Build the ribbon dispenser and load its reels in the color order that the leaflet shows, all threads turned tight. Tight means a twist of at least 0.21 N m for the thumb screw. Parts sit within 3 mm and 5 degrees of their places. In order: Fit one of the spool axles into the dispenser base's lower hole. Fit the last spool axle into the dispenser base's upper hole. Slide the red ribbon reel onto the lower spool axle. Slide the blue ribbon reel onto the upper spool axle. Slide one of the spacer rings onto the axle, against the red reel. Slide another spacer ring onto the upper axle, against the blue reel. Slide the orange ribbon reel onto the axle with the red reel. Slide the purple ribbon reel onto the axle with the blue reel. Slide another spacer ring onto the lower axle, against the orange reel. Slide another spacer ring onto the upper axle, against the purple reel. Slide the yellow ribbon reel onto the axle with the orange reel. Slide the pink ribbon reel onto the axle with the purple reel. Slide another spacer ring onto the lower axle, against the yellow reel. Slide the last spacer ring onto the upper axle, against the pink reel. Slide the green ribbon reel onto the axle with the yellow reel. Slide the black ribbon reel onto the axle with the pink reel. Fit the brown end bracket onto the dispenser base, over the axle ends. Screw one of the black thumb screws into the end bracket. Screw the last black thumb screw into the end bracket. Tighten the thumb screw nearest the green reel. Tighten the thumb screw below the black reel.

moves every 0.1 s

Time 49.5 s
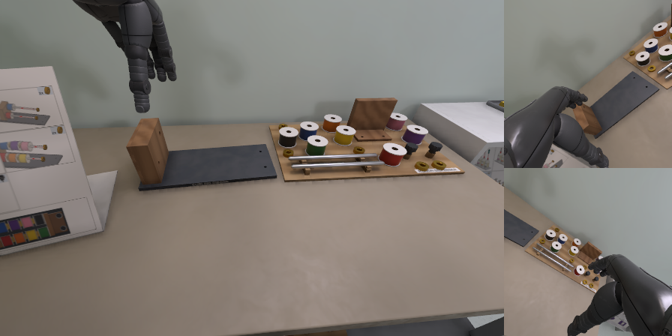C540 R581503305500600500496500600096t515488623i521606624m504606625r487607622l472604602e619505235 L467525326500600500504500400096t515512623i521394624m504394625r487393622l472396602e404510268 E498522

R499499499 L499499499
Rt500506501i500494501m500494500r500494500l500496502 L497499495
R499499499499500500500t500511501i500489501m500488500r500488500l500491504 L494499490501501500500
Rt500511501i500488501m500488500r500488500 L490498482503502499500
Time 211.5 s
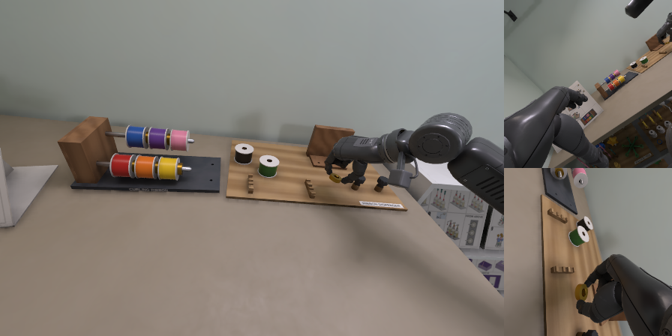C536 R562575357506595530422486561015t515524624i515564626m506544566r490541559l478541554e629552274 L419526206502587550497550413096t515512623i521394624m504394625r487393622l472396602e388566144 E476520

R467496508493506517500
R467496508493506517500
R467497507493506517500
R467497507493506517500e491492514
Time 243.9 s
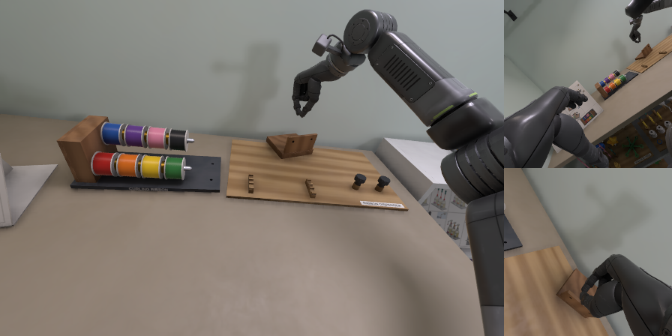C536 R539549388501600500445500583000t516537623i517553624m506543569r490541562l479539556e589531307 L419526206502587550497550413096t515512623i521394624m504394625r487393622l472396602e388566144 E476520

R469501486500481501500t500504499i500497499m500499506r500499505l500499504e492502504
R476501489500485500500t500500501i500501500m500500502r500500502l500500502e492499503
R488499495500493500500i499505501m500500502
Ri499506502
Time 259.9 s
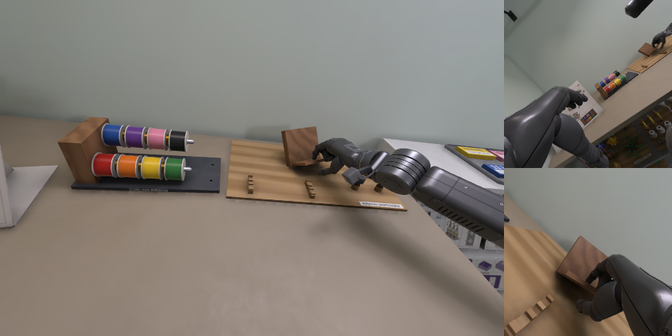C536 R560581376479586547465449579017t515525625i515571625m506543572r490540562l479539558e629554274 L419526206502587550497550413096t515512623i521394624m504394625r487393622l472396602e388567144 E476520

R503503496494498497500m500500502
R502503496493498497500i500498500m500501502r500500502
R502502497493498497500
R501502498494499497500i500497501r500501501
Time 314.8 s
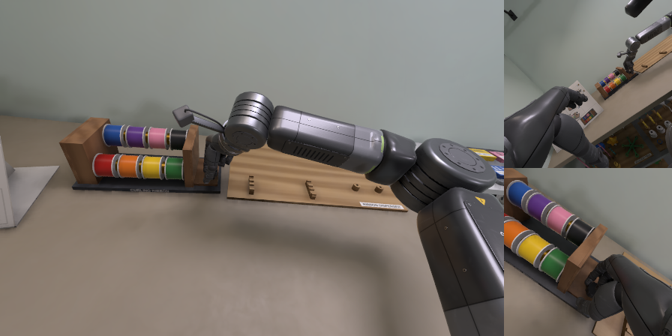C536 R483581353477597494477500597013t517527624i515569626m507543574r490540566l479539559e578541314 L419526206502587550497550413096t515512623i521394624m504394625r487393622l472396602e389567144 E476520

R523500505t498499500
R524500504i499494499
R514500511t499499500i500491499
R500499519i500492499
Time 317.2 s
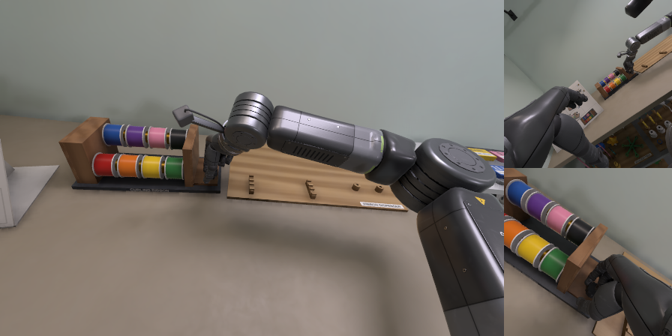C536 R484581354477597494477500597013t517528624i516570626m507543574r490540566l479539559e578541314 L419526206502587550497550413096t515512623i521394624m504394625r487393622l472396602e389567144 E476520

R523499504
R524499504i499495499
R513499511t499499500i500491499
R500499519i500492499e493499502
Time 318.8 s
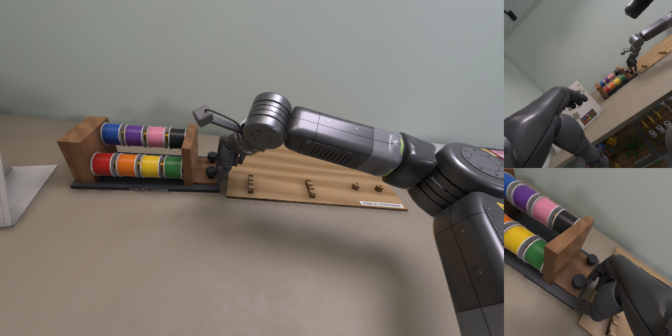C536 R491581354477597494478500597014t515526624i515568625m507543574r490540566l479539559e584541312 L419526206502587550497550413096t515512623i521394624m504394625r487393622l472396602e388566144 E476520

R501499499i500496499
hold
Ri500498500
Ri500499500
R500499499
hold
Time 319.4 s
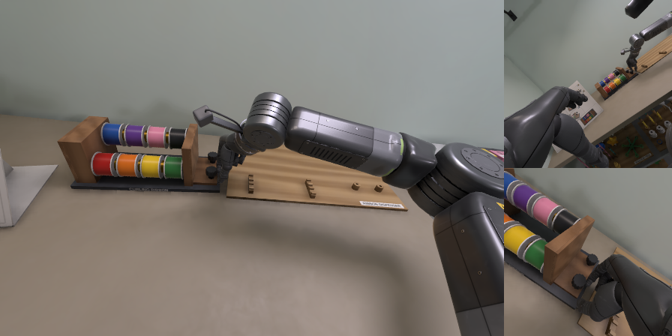C536 R491581354477597494478500598013t515526624i515567625m507543574r490540566l479539559e584541312 L419526206502587550497550413096t515512623i521394624m504394625r487393622l472396602e389566144 E476520

hold
R500499499
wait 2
R497499511i501500500
R494499521
R489499514
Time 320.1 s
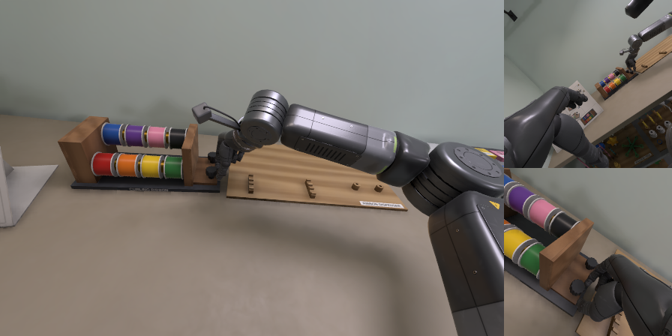C536 R489581359477597494478501597013t515526624i516566625m507543574r490540566l479539559e582542313 L419526206502587550497550413096t515512623i521394624m504394625r487393622l472396602e389566144 E476520

R485499500
R480499495t502503500i499501500
R479500495t506505500
R488500487t507508500
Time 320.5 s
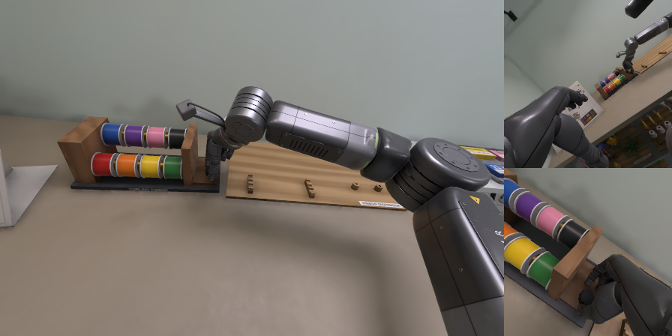C536 R483581359477597494477501597021t510519625i515567625m507543574r490540566l479539559e575542315 L419526206502587550497550413096t515512623i521394624m504394625r487393622l472396602e388566144 E476520

R501499480t506510499e508495497
R513498487t501503499
R519498499t499499500
R522500504i500499500
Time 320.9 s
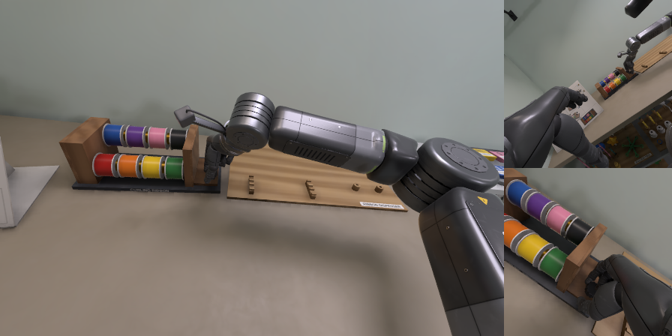C536 R484581354476597495477500597014t516528624i516572626m507543574r490540566l479539559e579541314 L419526206502587550497550413096t515512623i521394624m504394625r487393622l472396602e389567144 E476520

R524500504i499494499
R514500511t499499500i500491499
R501499519i500491499
R488499512i500498500
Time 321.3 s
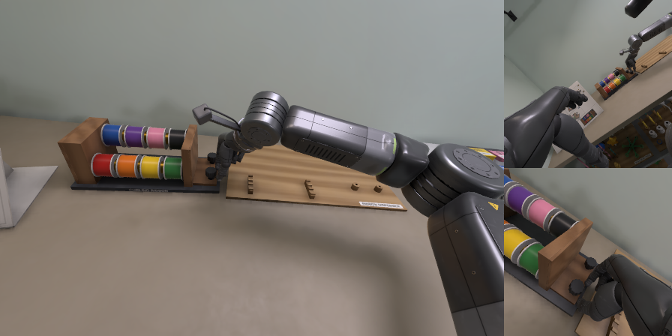C536 R489581359477597494478500597013t515526624i515566625m507543574r490540566l479539559e581542313 L419526206502587550497550413096t515512623i521394624m504394625r487393622l472396602e389567144 E476520

R483500500i500501500
R480499495
R479500495t507504500e482496504
R488500487t509508500e493495501
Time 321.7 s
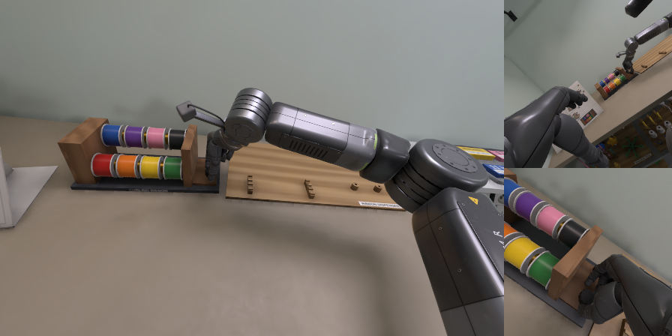C536 R482582359477597494477501597020t512520625i515567625m507543574r490540566l479539559e575542315 L419526206502587550497550413096t515512623i521394624m504394625r487393622l472396602e389567144 E476520

R501499480t507509499
R513498487t501503500
R518498499t498500500
R522499504t498499500
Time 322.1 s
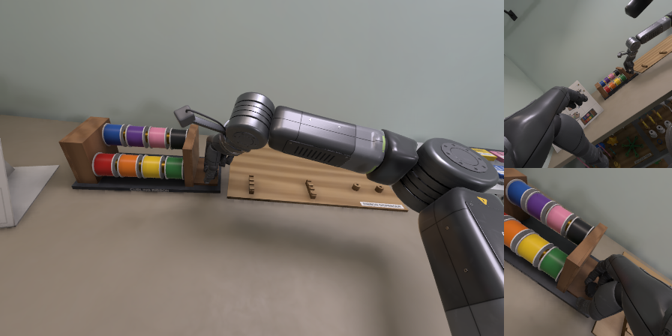C536 R484581354476597494477500597014t517528624i516571626m507543574r490540566l479539559e579541314 L419526206502587550497550413096t515512623i521394624m504394625r487393622l472396602e389567144 E476520

R524500504t498499500
R515500511t499499500i499491499
R501499519i500491499
R489499513i500497499
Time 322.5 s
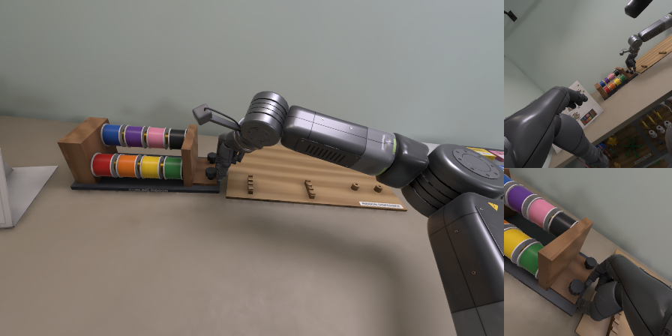C536 R489581359477597494478500597013t515527624i515566625m507543574r490540566l479539559e581543313 L419526206502587550497550413096t515512623i521394624m504394625r487393622l472396602e389567144 E476520

R483500500i500501500e485496504
R480499495
R479500494t507503500
R487500487t509508500
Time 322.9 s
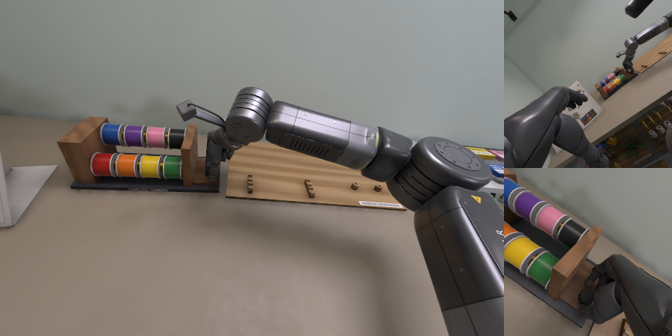C536 R482581358477597494477501597020t511520625i515567625m507543574r490540566l479539559e575541315 L419526206502587550497550413096t515512623i521394624m504394625r487393622l472396602e389567144 E476520

R500499480t507509499
R513498487t501503500
R519498499t499500500
R522499504t498499500
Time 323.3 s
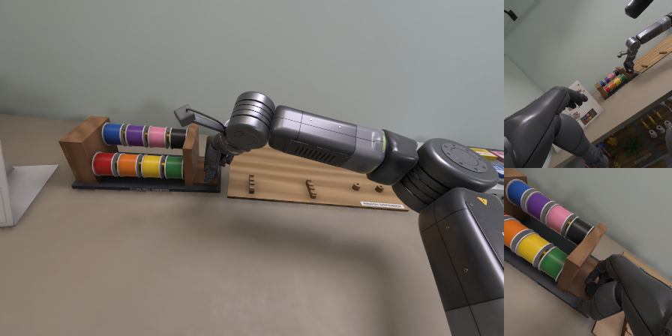C536 R484581354476597495477500597014t517528624i516572626m507543574r490540566l479539559e579541314 L419526206502587550497550413096t515512623i521394624m504394625r487393622l472396602e389566144 E476520

R524500504
R515500511t499499500i500492499e508499497
R501499519i500492498
R488499513i500497499
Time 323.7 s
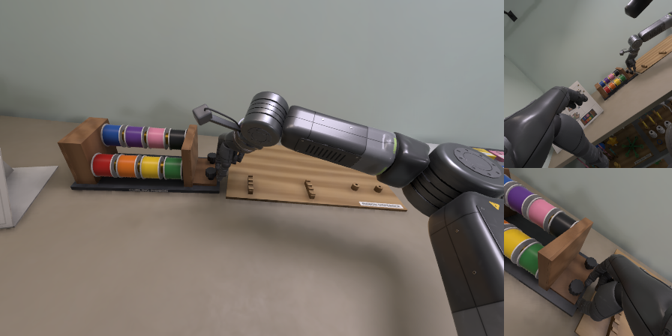C536 R490582358477597494478500597013t515527624i515568626m507543574r490540566l479539559e581542313 L419526206502587550497550413096t515512623i521394624m504394625r487393622l472396602e389567143 E476520

R483501499i500501500
R480500495
R479500495t507504500
R488500488t509508500
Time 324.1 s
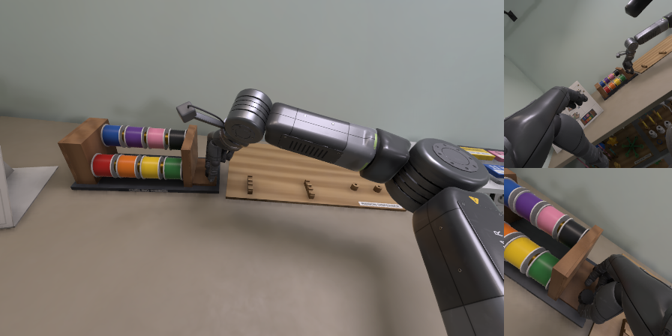C536 R482582359477597494477501597020t512520625i515567625m507543574r490540566l479539559e575542315 L419526206502587550497550413096t515512623i521394624m504394625r487393622l472396602e389567144 E476520

R500499480t507509499
R513499486t501503499e515497496
R519498498t498500500
R522499504t498498500
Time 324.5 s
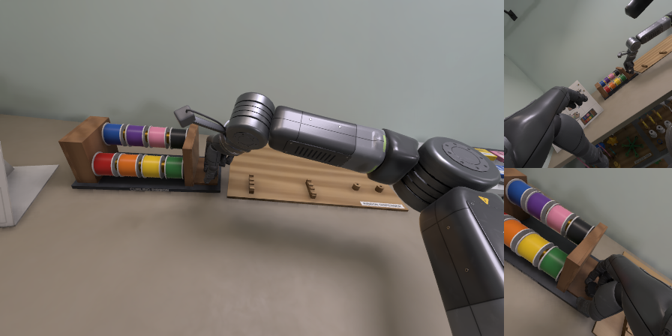C536 R484581354476597495477500597014t517528624i516572626m507543574r490540566l479539559e579541314 L419526206502587550497550413096t515512623i521394624m504394625r487393622l472396602e389566144 E476520

R523500504t498498500i499495499
R514500511t499499500i499491499
R501499519i500491499
R489499513i500497500
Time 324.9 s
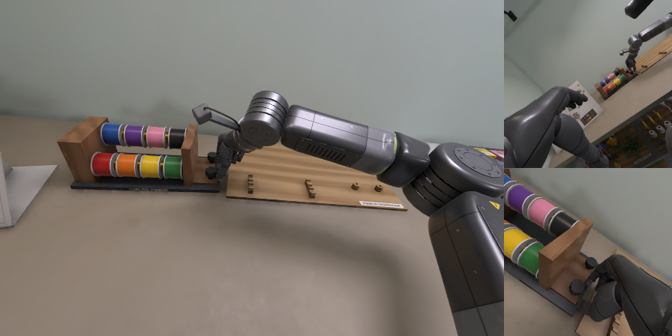C536 R489581359477597494478500597013t515526624i515566625m507543574r490540566l479539559e581542313 L419526206502587550497550413096t515512623i521394624m504394625r487393622l472396602e388566144 E476520

R484500500i500501500
R480499495
R479500495t506504500
R487500487t508508500e493496501
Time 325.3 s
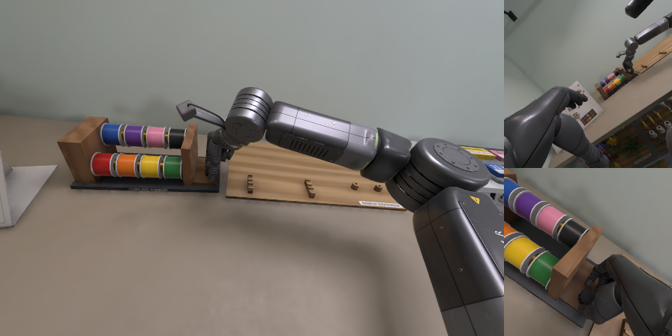C536 R482581358477597494477501597020t511520625i515567625m507543574r490540566l479539559e575542315 L419526206502587550497550413096t515512623i521394624m504394625r487393622l472396602e389566144 E476520

R500500480t507510499e507494497
R513498487t502503500e514498496
R519498499t499499500e516502496
R522500504
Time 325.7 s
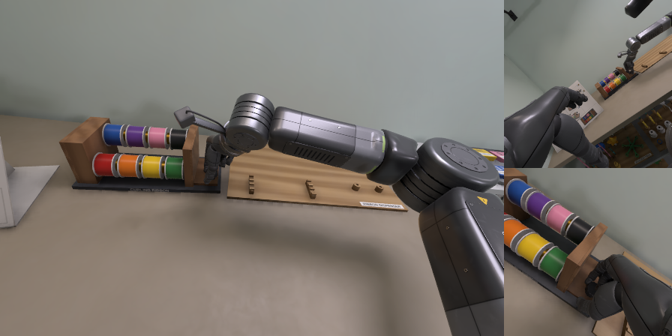C536 R484582354476597495477500597014t517528624i516572626m507543574r490540566l479539559e579541314 L419526206502587550497550413096t515512623i521394624m504394625r487393622l472396602e389567144 E476520

R523500504i499495499
R515499511i500491499
R501498519t499500500i500491499
R489499513i500497500
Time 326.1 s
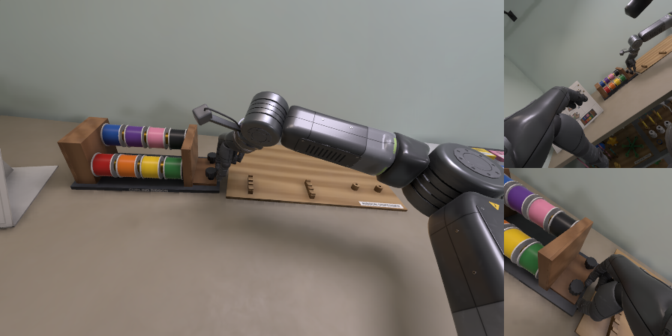C536 R489581359477597494478500597013t515526624i515566625m507543574r490540566l479539559e581542313 L419526206502587550497550413096t515512623i521394624m504394625r487393622l472396602e389567144 E476520

R483500499i500501500
R480500495
R480501496t508502500
R492501493t513504501e497496500
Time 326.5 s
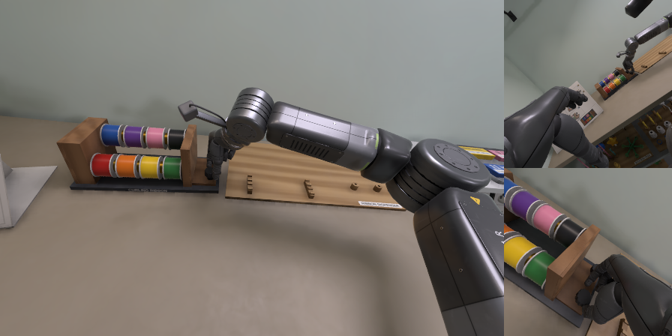C536 R483582359477597494478501597020t503520624i515567625m507543574r490540566l479539559e575542315 L419526206502587550497550413096t515512623i521394624m504394625r487393622l472396602e388567144 E476520

R506500491t517508501e510497497
R512498494t510509499
Rt504505499
Rt498501500
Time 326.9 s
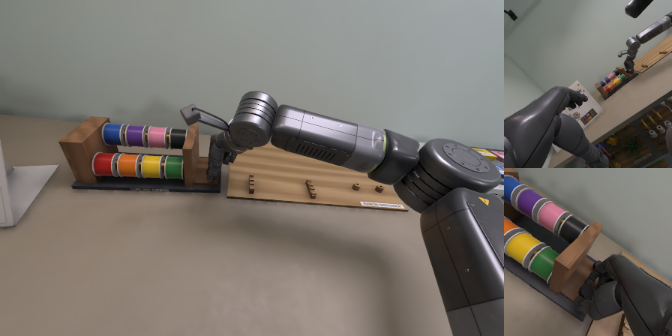C536 R485582356477597494478501597012t521528624i515568625m507543574r490540566l479539559e579541314 L419526206502587550497550413096t515512623i521394624m504394625r487393622l472396602e389567144 E476520

Rt495499500
Rt495499500
Rt496499500
R502499500t497500500
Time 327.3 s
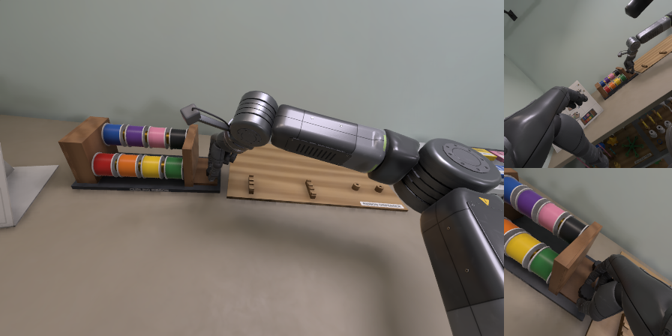C536 R485582357477597494478500597014t516526624i515568625m507543574r490540566l479539559e579541314 L419526206502587550497550413096t515512623i521394624m504394625r487393622l472396602e389567144 E476520

R503499500
Rt499500500
Rt501500500
R501499500
hold
R501494500t500496500i500504500
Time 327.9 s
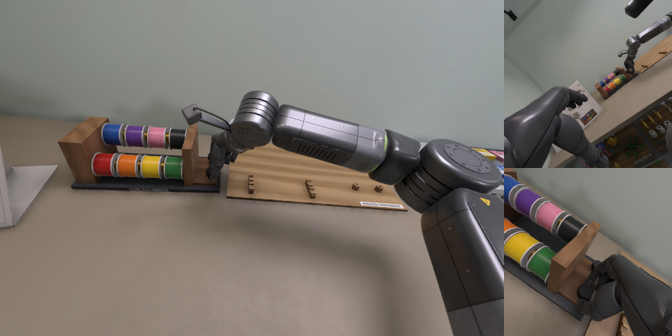C536 R486582357477597494478501597014t515526625i515567625m507543574r490540566l479539559e579541314 L419526206502587550497550413096t515512623i521394624m504394625r487393622l472396602e389567144 E476520

R501485499
R502479499
R504479499
R504485500
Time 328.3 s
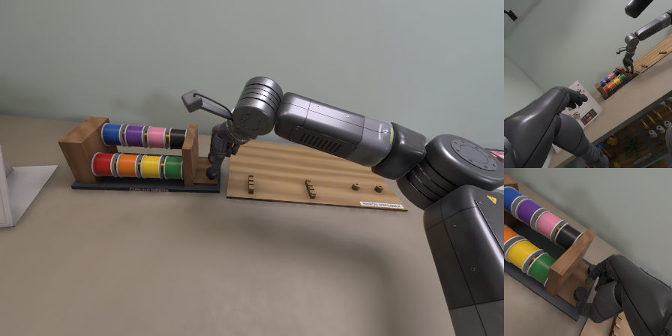C536 R486575357477597494478500597020t515522625i515571625m507543574r490540566l479539559e579539313 L419526206502587550497550413096t515512623i521394624m504394625r487393622l472396602e389567144 E476520

R503491500
hold
hold
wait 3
R500499499
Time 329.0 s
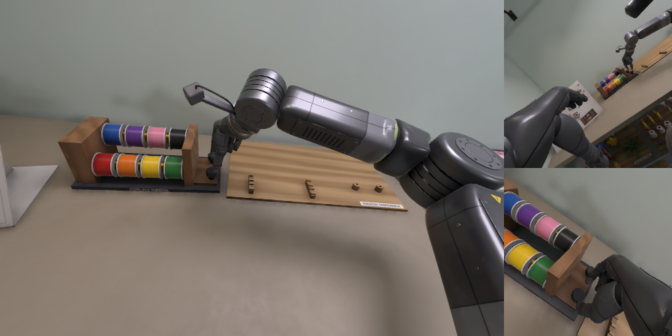C536 R487573357477597494478500597020t515522625i515572625m507543574r490540566l479539559e579538313 L419526206502587550497550413096t515512623i521394624m504394625r487393622l472396602e389567144 E476520

hold
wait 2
Rt500499500i500502500m500500501
Rt500492501i501510502m499501511
Rt500480502i502518502m498515535
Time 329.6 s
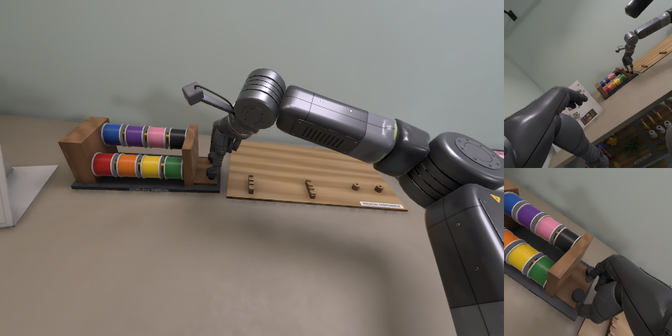C536 R487573357477597494478501597024t514520625i515575626m506543578r490540566l479539560e579538313 L419526206502587550497550413096t515512623i521394624m504394625r487393622l472396602e389567144 E476520

Rt501472499i505527499m498542546
Rt501475497i507523497m500554536
Rm502546515
Rm502525502
